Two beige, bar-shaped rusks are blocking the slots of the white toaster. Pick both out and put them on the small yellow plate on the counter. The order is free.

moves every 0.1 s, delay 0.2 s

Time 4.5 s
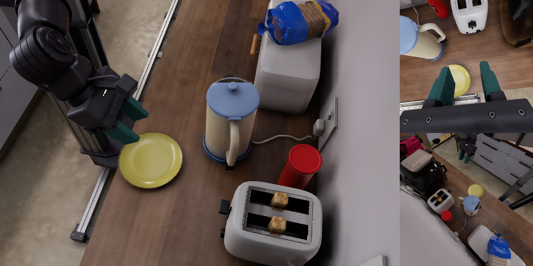C558 R470627330558580487478500402042e436588361

R500521500e500520499
R500526500e501524499
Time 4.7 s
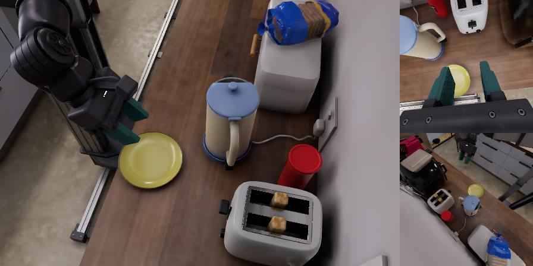C558 R470628330558580487478500402042e436590361

R500531500e502525498
R500531500e503525498
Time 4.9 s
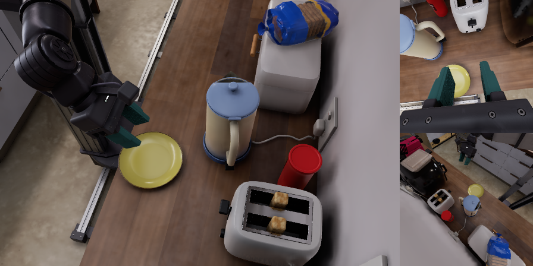C558 R470633330558580487478500402042e436595361

R500529499e501524499
R500530500500500498500e501525499
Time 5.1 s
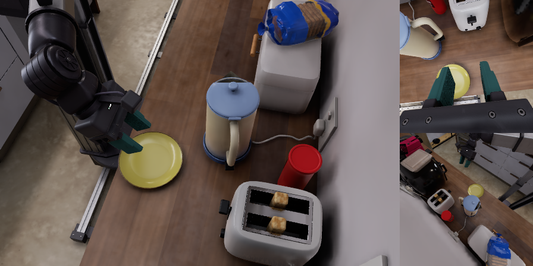C558 R470638330557581487478500402042e436600361

R500529500e500525499
R500528500e500524500
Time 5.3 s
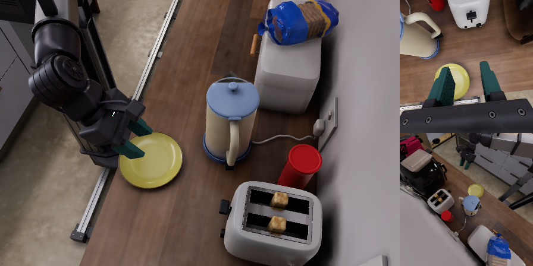C558 R470643330557581487478500402042e436605361

R500530500e500525500
R500529500e500524500
